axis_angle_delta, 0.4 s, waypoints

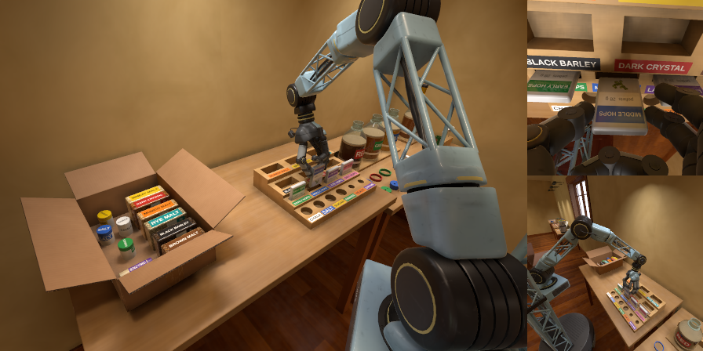R 391 -576 131, -37 17 -91, -46 -89 2, 59, tips 0 -36 177, 30 54 178, 0 45 178, -30 -25 119. Base. Camera 231 338 667, 32 -78 -54, -91 -40 5

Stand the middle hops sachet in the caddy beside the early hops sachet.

position: 0.1 0.2 -0.9; gripper: 4.4; thumb: 0.0 0.5 -0.1; index: 0.0 0.0 0.0; middle: 0.0 -0.7 -0.1; ring: 0.0 0.0 0.0
base: 0.0 0.0 0.0
